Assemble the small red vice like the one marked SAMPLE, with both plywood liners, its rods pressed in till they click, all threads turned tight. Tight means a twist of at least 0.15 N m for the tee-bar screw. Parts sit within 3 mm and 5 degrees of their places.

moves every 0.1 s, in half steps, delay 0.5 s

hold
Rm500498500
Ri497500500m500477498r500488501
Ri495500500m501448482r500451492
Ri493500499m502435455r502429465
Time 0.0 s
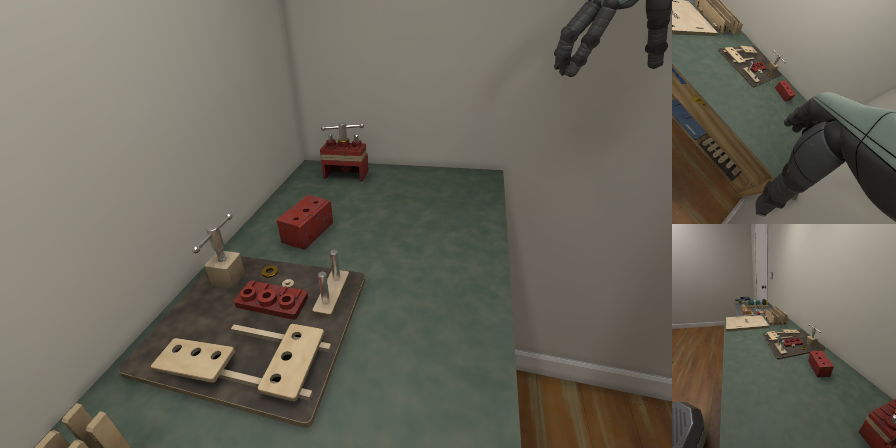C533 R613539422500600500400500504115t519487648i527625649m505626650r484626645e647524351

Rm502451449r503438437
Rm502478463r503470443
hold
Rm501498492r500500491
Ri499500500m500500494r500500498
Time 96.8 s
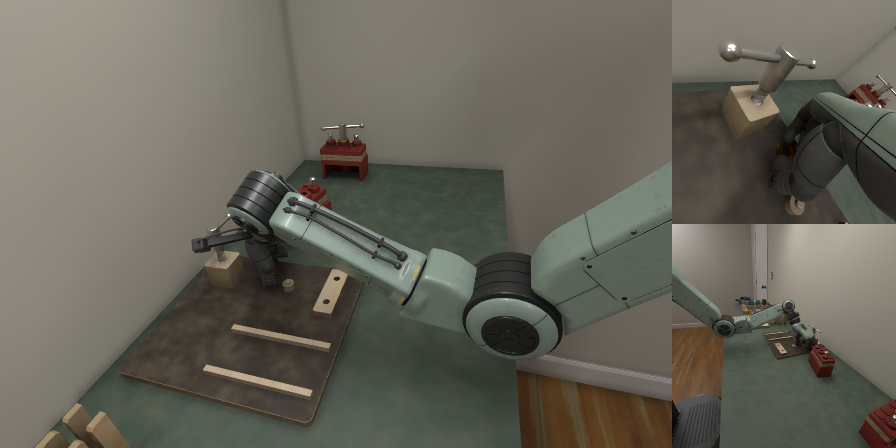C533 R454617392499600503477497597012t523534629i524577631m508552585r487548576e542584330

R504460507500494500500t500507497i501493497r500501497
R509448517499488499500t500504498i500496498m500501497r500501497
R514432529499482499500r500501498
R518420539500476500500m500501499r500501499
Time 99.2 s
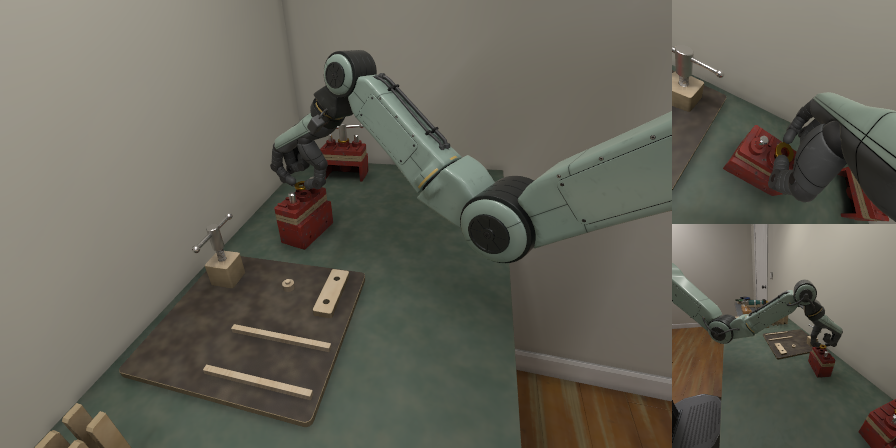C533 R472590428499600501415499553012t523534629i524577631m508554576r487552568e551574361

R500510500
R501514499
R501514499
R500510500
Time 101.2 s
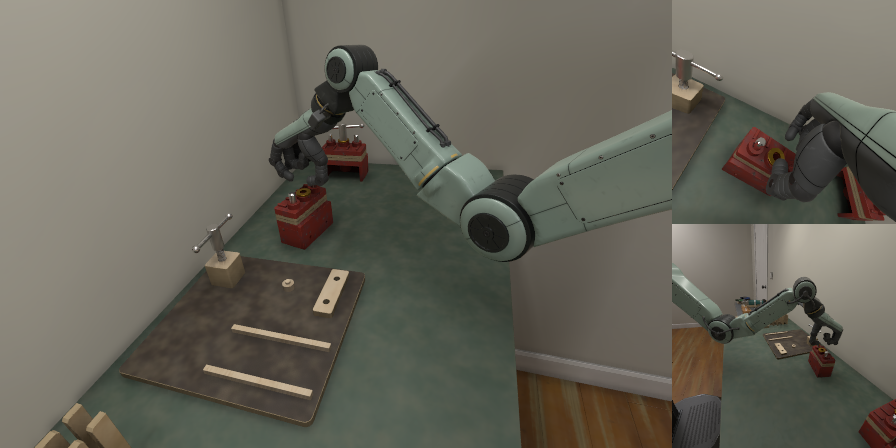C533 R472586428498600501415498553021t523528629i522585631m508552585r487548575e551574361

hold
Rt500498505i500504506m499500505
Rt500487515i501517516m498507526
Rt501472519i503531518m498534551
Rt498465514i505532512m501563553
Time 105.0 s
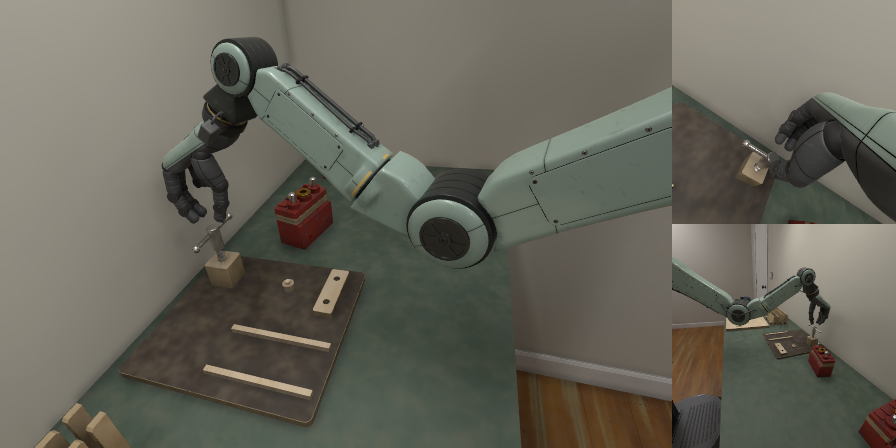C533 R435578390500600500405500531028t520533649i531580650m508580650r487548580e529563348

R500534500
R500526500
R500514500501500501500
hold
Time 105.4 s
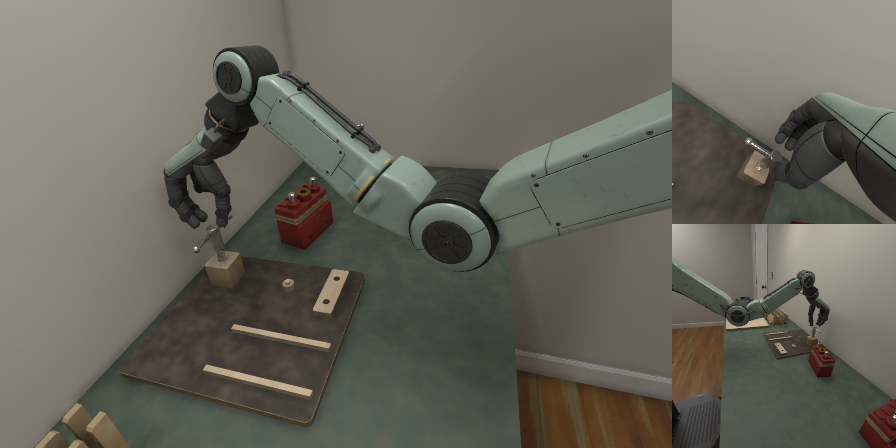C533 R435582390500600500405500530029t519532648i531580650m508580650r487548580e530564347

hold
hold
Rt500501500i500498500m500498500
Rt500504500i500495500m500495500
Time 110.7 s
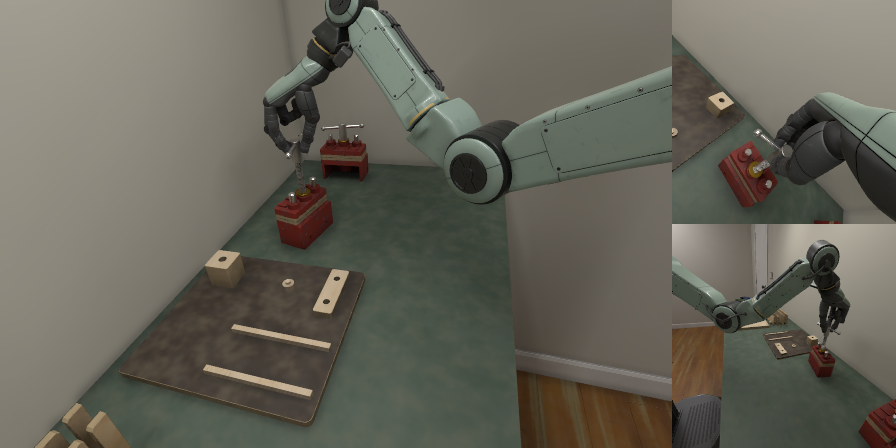C533 R471566428498600502400497510012t520539648i531568650m508571650r487552568e547558374

R500520500t499517495i499494498
R500512500
hold
hold
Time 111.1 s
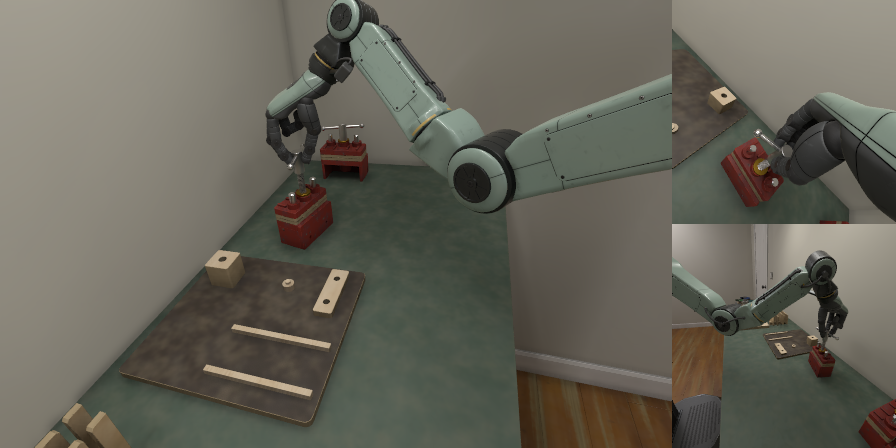C533 R472572428498600502400498510012t520539648i531568650m508571650r487552568e549561372

R499506501t499509498i499497499m500494498
R499504501t500501500i499500500m500499500
Rt500499500i500501500m500501500
R500502500
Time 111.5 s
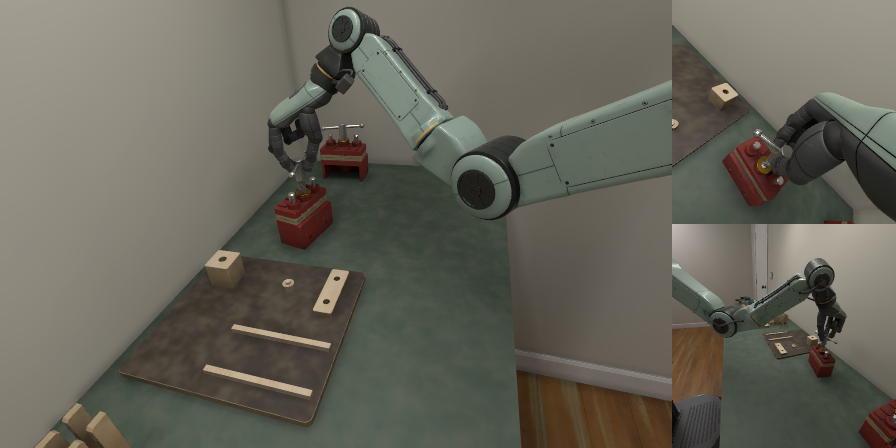C533 R472576428498600502400497510012t520538648i531568650m508570650r487552568e549563371

R500492500t500500499i500501500m500501500
R500478500t500500499i500502500m500502500
R500468500500502500500t500496500i500506500m500506500r500500501
R499466504500506500500t500492500i500512500m500509500r500498505
R495474511499514499500i500510500r500497508
R491482519499524499500t500497500r500497508
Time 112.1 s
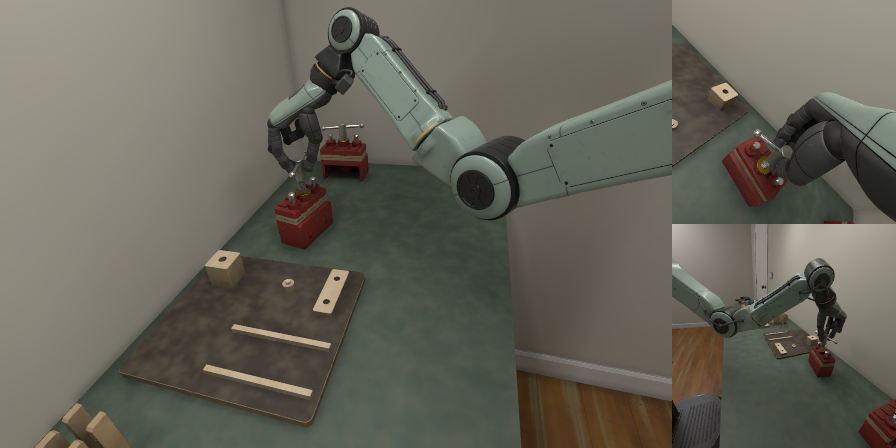C533 R472576428498600502400497510015t520536649i531569650m508572650r487552568e549563371

R489488523499530499500t500501500r500499506
R488490524499534499500t500503500r500500504
R488490524499534499500r500500503
R490492526499532499500
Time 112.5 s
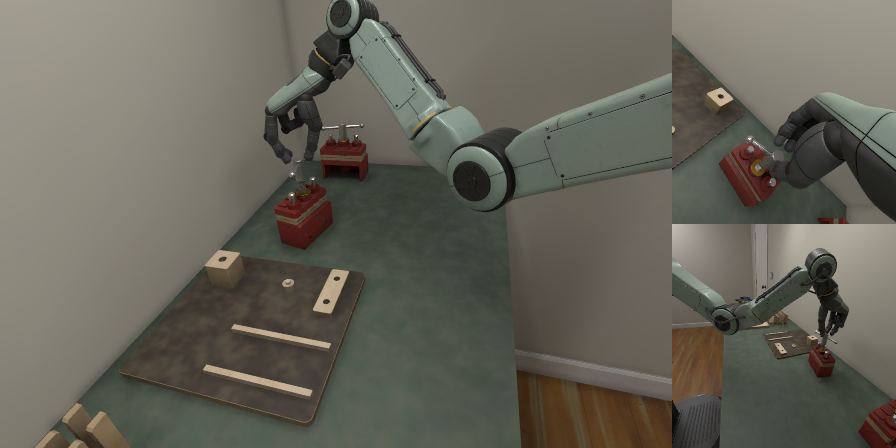C533 R471570429498600502401497512024t520532648i531575650m508577650r487551569e548560372

R492494520500526500500
R493496513500518500500
hold
R499500501
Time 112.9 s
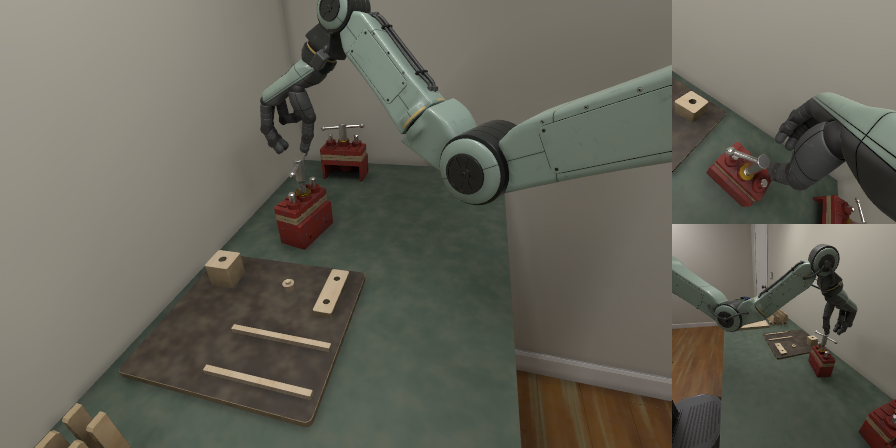C533 R469567434499600501407499536032t520530648i531581650m508581650r487549578e546558373

hold
hold
Ri500501500
Rt517506501i501513502m501506502r500500502
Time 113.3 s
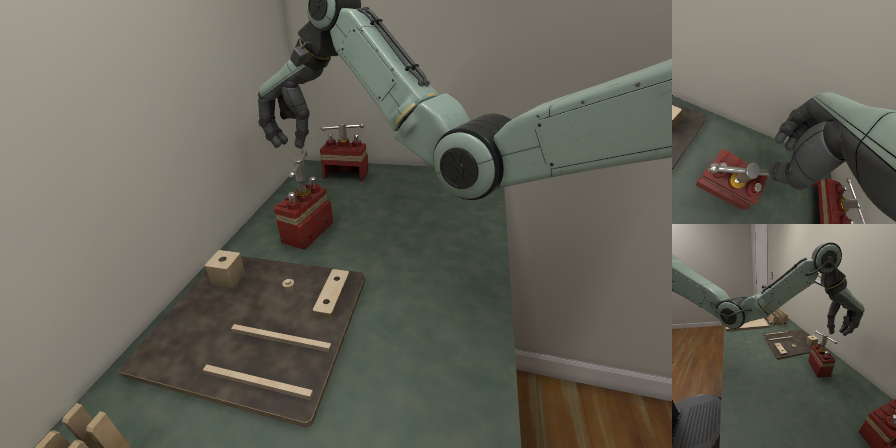C533 R467566438500600499414500552031t520531648i531581650m508581650r487549580e543555372

Rt547529491i503543497m501533505r500499519
Rt560552473i503571482m500571495r496530556
Rt545569454i502570470m498587476r492592556
Rt505570446i500544474m497562474r492617522
Rt488546463i500518485r495593486
Rt487521483i500508493m499511490
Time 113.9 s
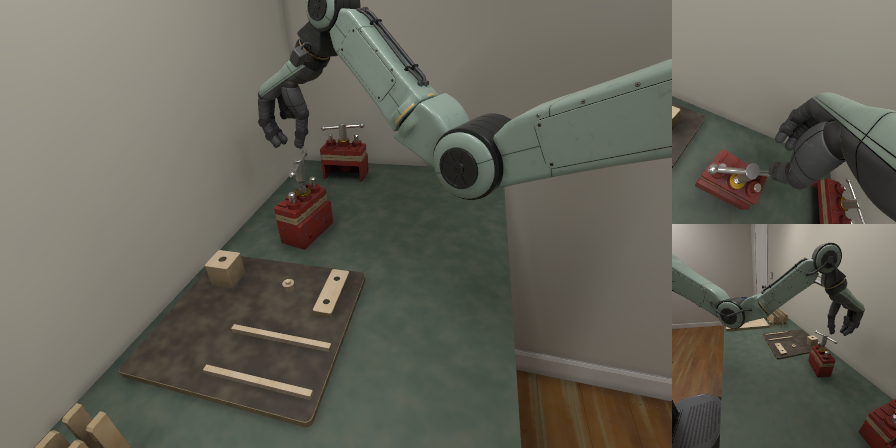C533 R467566438500600500414500552032t523532649i531584650m508582650r487549580e543555372

Rt494502500i496491509m499497502r499512490
Rt497484511i489456528m499453521r501477514
Rt487466516i489416532m500395507r504421518
Rt474451510i494406517m502387464r508386481
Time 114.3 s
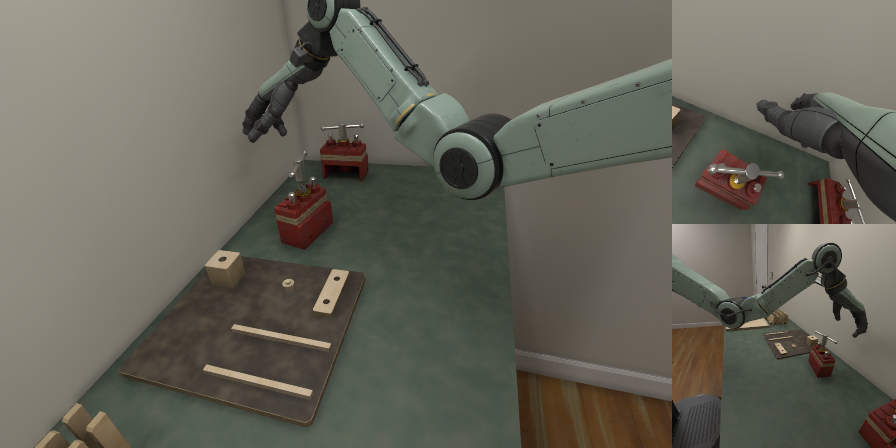C533 R467566438500600500414500552046t586601607i534661626m507670635r479627644e543555372

Rt463447496i499436503m503424441r508409442
Ri501469496
Rt483479496i500492498
Rt492493497i500497499m500499495r500500492
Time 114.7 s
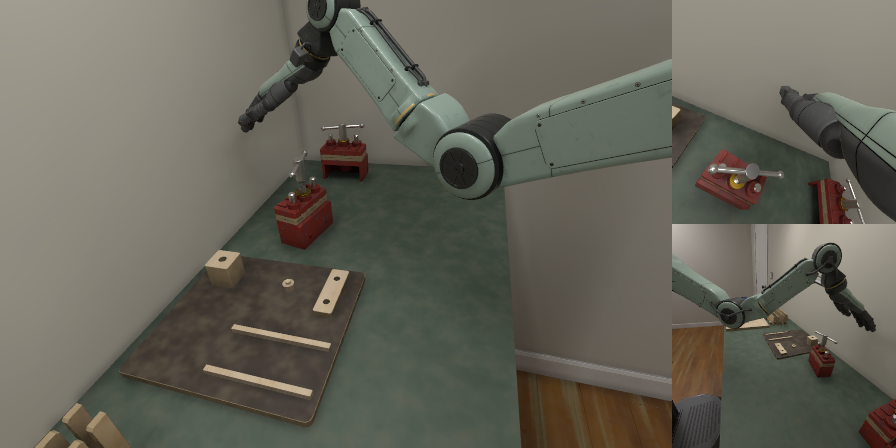C533 R467566438500600500414500552029t572621592i532663626m506675630r478668622e543555372

R500502500i500496499m500500498
R501516501500502500500t498498499i501496499
R501530501t498500498
R501538501
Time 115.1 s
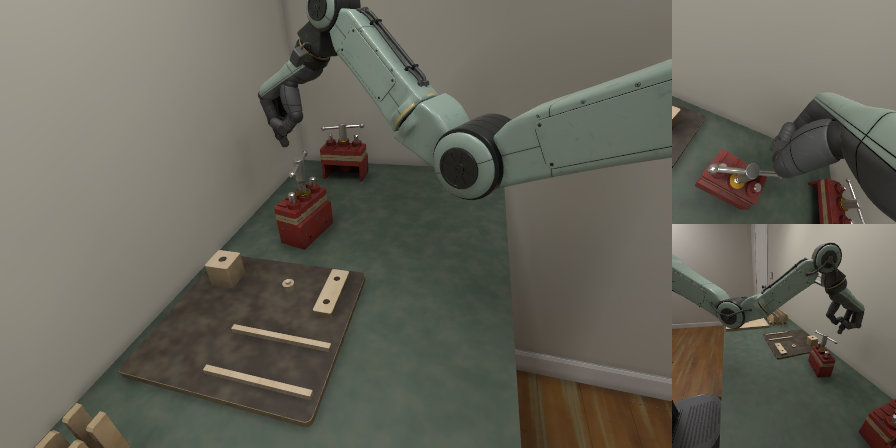C533 R467566438500600500414500552000t541567602i523566651m507554599r486550597e543555372

R504536501
R514522505
R527508506
R544500500
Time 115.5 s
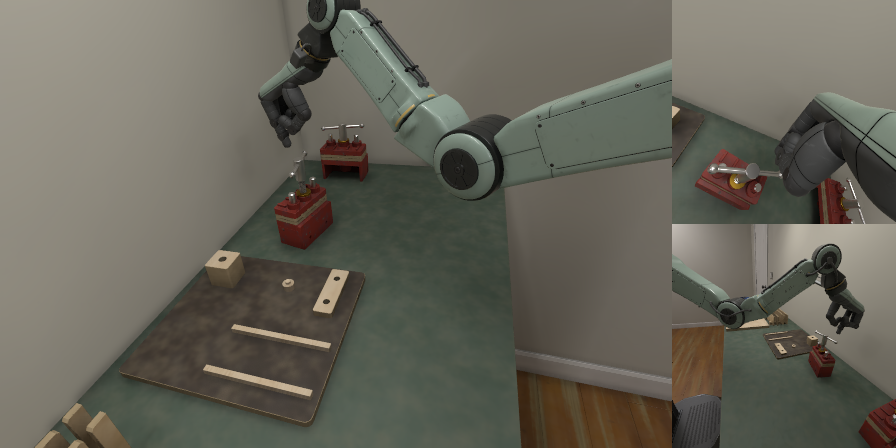C533 R467567438500600500415500552000t529553598i523560650m508552590r487548580e543556372

R553500490
R554502471i500498499
R546500450
R525502436
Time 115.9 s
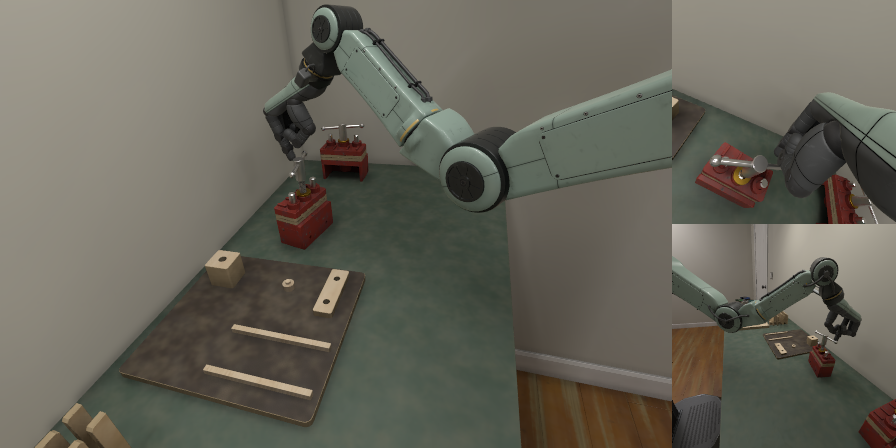C533 R469574439500600500415500552000t527553596i523559649m508552590r487548580e546560371

R498502429i499500500
R470502436i499502501
R447502451i499501501
R434502474i500498500
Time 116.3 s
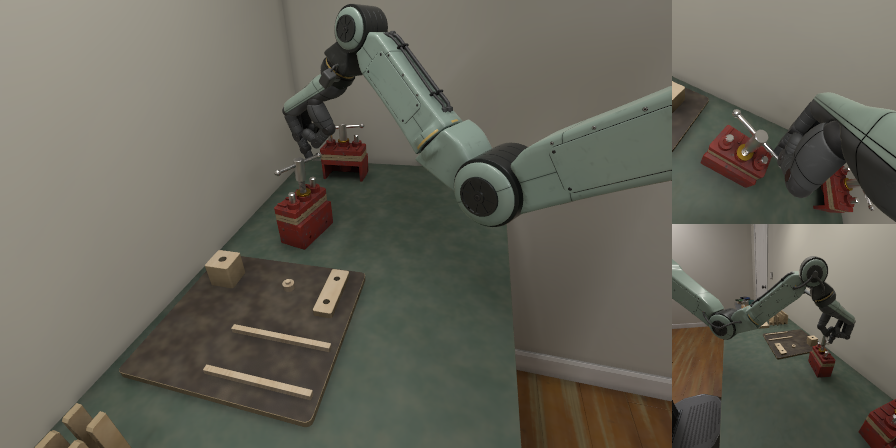C533 R478574438499600500415499552000t527553596i523559650m508552590r487548580e551567369

R429502500i500496499
R437500529i500497499
R452502551i500497499
R477500566i500499500
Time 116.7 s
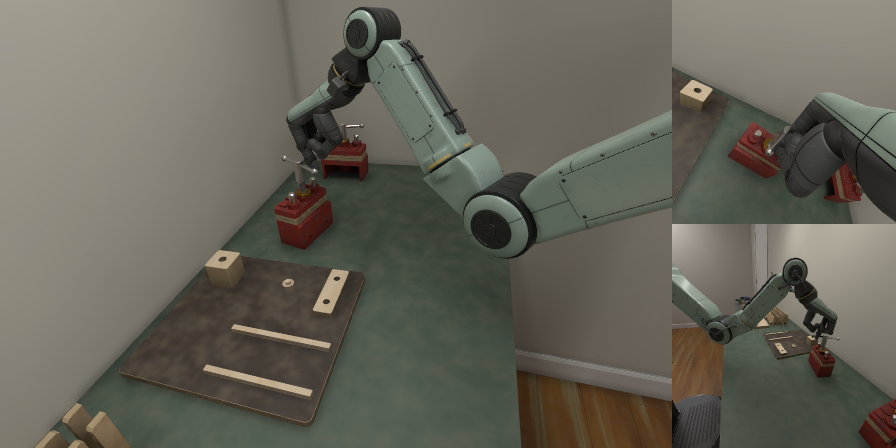C533 R481575424499600500415499553000t527553596i523558649m508552590r487548580e552574362

R501500569i500501500
R523500563
R537500548
R538500530i499502501
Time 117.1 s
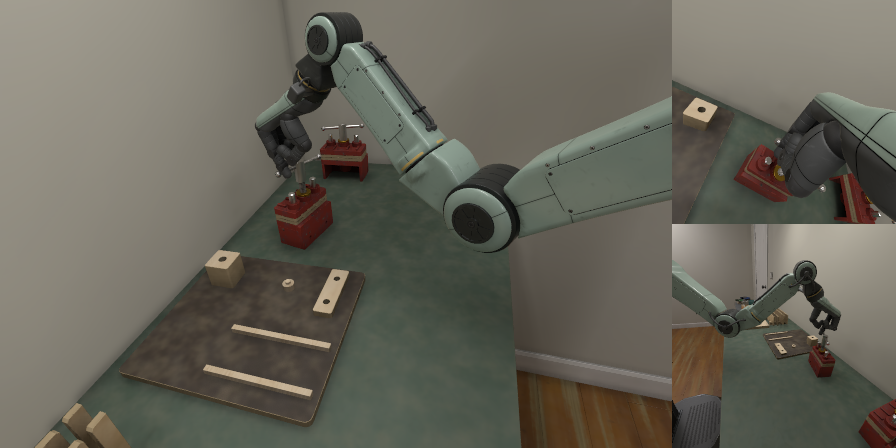C533 R466575421501600499415501552000t527553596i523556648m508552590r487548580e544568361

R533500514
R520500505i499503501
Ri500501500
hold
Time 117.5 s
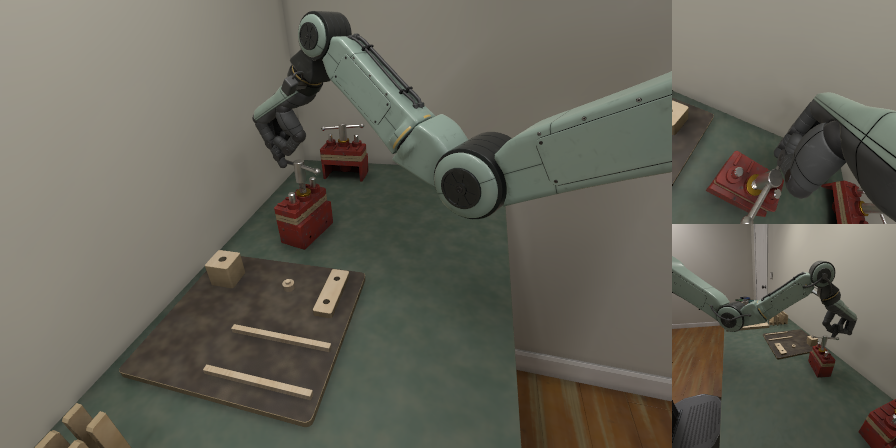C533 R464576435501600499415501552000t527553596i523556648m508552590r487548580e543560369

hold
R514500500
R530500495i499502501
R543502486
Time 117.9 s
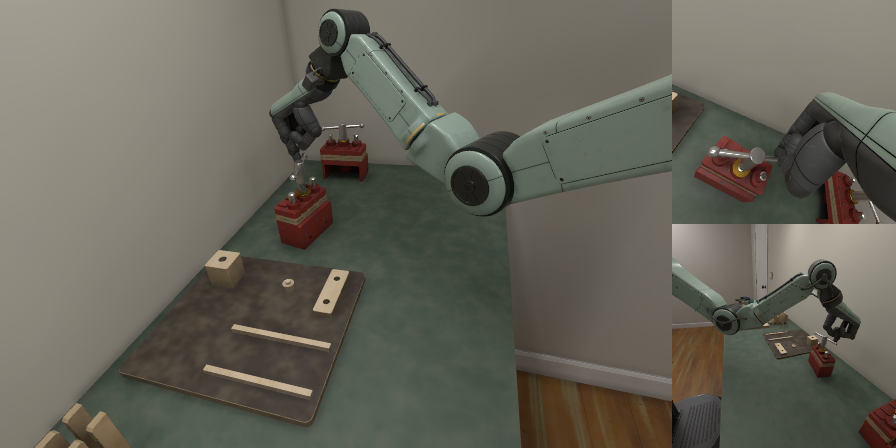C533 R471576440500600500415500552000t527553596i523558649m508552590r487548580e547561371

R547500473
R539502452
R525502436
R499502431i500499500
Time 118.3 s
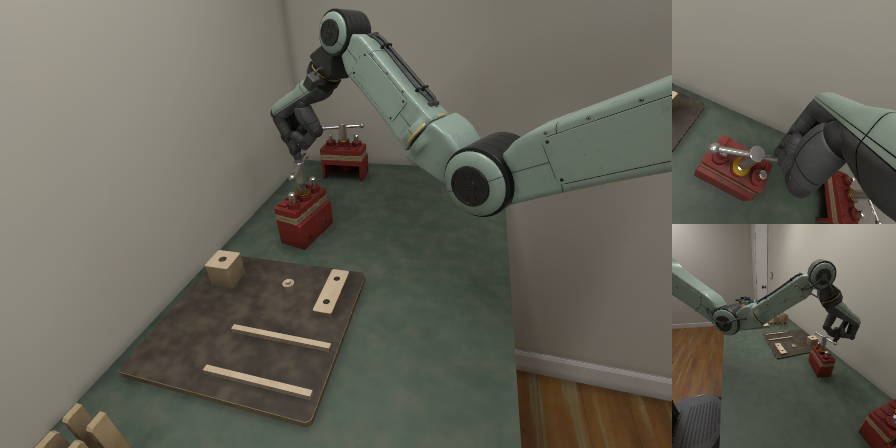C533 R472576440500600500415500552000t527553596i523557649m508552590r487548580e548562371

R474502434
R450502451
R435502470
R431502498i500499500
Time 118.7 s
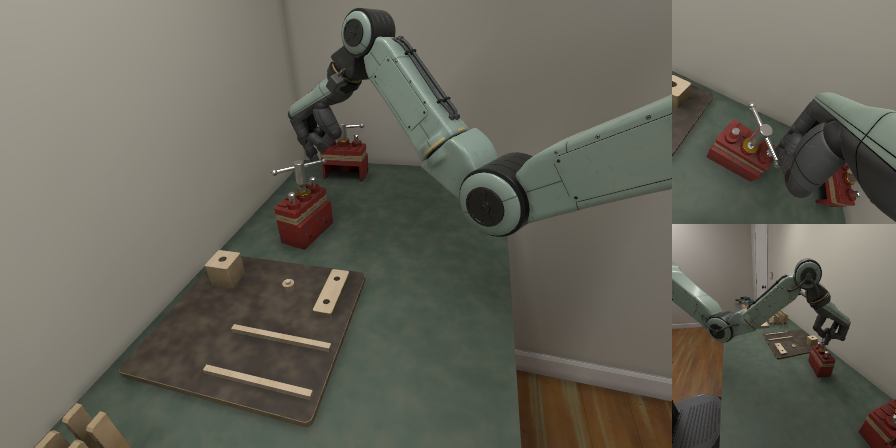C533 R481576435499600500415499552000t527553596i523559649m508552590r487548580e553570367

R433502525
R451500550
R472500565i500501500
R502500571
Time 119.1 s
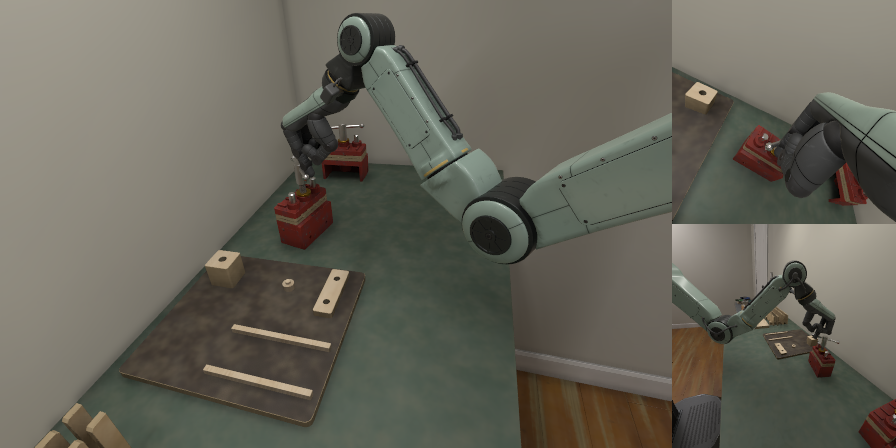C533 R477576420500600500415500552000t527553596i523558649m508552590r487548580e551574360

R528500567
R550500552i499502501
R566502532i499503501
R571502501i499502501
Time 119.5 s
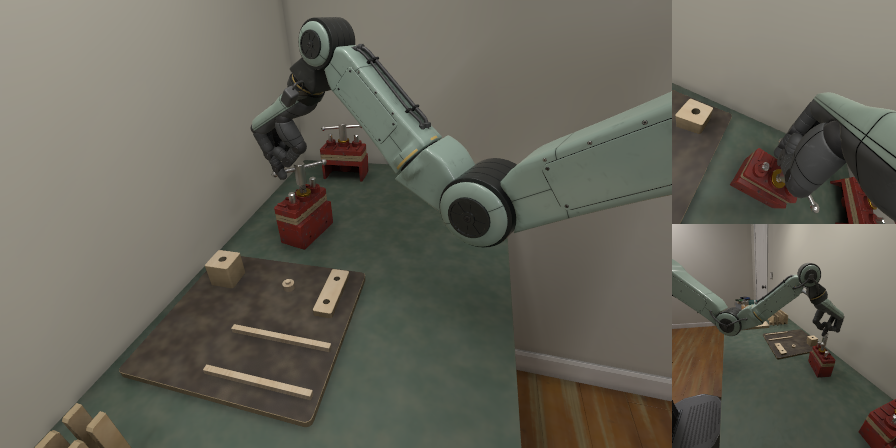C533 R464577422501600499415501552000t527553596i523557649m508552590r487548580e543566362

R566502474
R548502452i500498499
R528502435
R498502429
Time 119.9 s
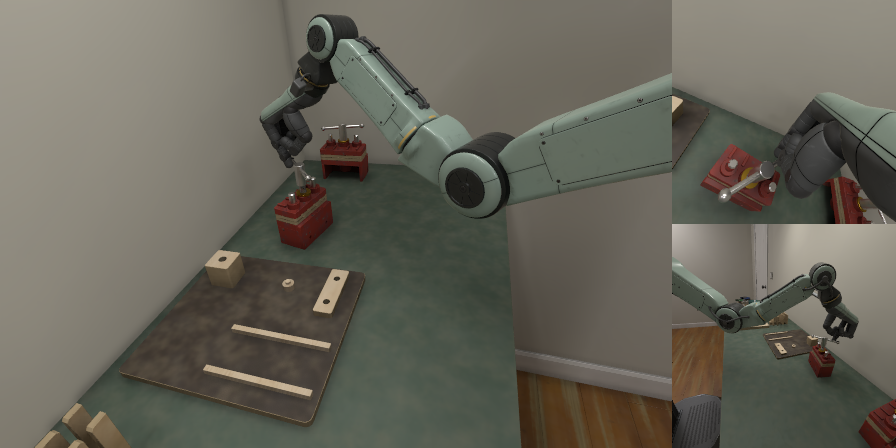C533 R468577438500600499415501552000t527553596i523557649m508552590r487548580e546561369

R472502433
R449502449i500502501
R434502471
R431500501
